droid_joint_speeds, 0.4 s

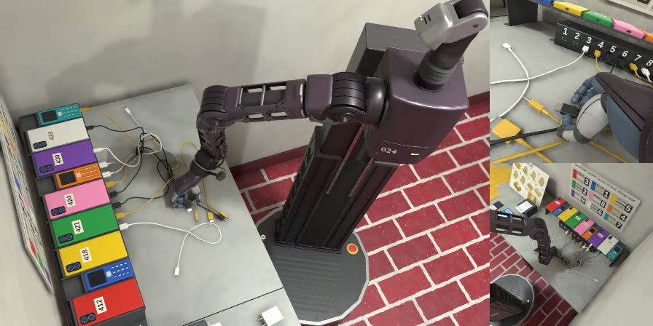R joints -15 67 -85 74 -56 -58 -143, 110 -494 -1, 40 14 -91, 42 -91 4, 12, tips 15 22 90, 14 57 92, 5 37 62, -8 34 56, -18 33 50. Torso joints 841. Base. Camera 845 -435 1450, -53 6 -84, -9 99 12

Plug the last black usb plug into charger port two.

[0.00, 0.00, 0.00, 0.00, 0.00, 0.00, 0.00, 0.96, 0.005, 0.009, 0.000, 0.003, -0.016, 0.000, 0.000, 0.000, 0.000, 0.000, 0.000, 0.000, 0.000, 0.000, 0.000, 0.000, 0.000, 0.000, 0.000]
